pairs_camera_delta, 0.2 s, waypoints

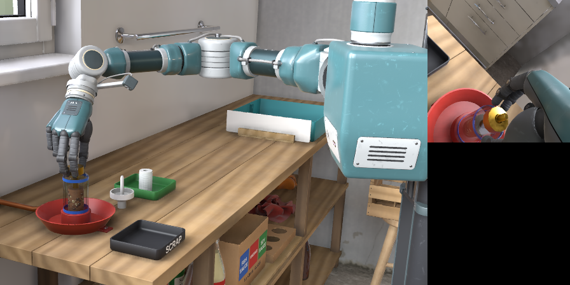R -283 50 1288, -5 96 26, -18 25 -95, 42, tips 16 18 124, 24 75 125, 6 75 125, -10 40 65, -21 39 59. Base. Camera 502, 4 -97 -25

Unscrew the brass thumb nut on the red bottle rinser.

position x=+0 y=+0 z=-1 rotation rx=-1.8 ry=+21.6 rz=+6.1 grip=+1 thumb thumb_x=+0 thumb_y=-1 thumb_z=+0 index index_x=+0 index_y=+0 index_z=+0 middle middle_x=-1 middle_y=+0 middle_z=+0 ring ring_x=+0 ring_y=+0 ring_z=+0 little little_x=+0 little_y=+0 little_z=+0 | base forward=+0 left=+0 turn_left=+0.0
